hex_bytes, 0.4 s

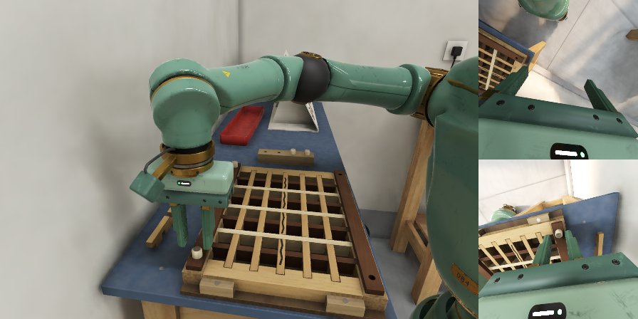R -65 290 349, 0 100 0, -99 1 17, 28. L 263 140 165, 0 100 0, 18 0 -98, 110. Base. Camera 361, 0 42 91, 100 0 0

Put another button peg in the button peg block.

7DD8048D47E97FC801BF6800800800800800800000800800800
